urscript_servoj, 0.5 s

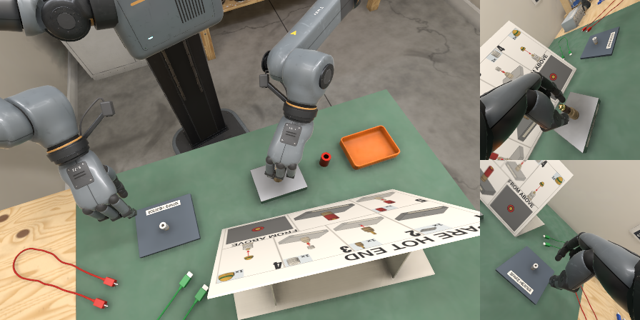R joints 7 120 -10 123 -97 42 -131, 482 -301 148, 5 -1 -100, 100 -8 5, 20, tips 17 21 124, 26 71 125, 6 44 75, -13 40 67. L joints 63 59 -67 116 67 -50 22, 563 25 86, 3 -3 -100, -60 80 -4, 12, tips 16 -27 123, 25 -67 125, 6 -44 74, -13 -40 66. Torso joints 622. Base. Camera 782 -133 653, -45 14 -88, 50 86 -11
servoj([0.1277, 2.0884, -0.1776, 2.1526, -1.6867, 0.7299, -2.2794]) # right
rq_move(203) # right
set_thumb([0.017, 0.021, 0.124]) # right
set_index([0.026, 0.071, 0.125]) # right
set_middle([0.006, 0.044, 0.075]) # right
set_ring([-0.013, 0.040, 0.067]) # right
servoj([1.1071, 1.0227, -1.1633, 2.0229, 1.1642, -0.8641, 0.3776]) # left
rq_move(224) # left
set_thumb([0.016, -0.027, 0.123]) # left
set_index([0.025, -0.067, 0.125]) # left
set_middle([0.006, -0.044, 0.074]) # left
set_ring([-0.013, -0.040, 0.066]) # left
set_torso([0.622])
set_base([0.000, 0.000, 0.0000])

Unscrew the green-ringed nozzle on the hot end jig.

servoj([0.1288, 2.0896, -0.1800, 2.1516, -1.6845, 0.7280, -2.2815]) # right
servoj([1.1910, 0.7929, -1.0167, 1.5372, 1.9633, -1.2494, -0.9651]) # left
set_middle([0.006, -0.044, 0.075]) # left
set_ring([-0.013, -0.040, 0.067]) # left
set_base([0.000, 0.000, 0.0001])
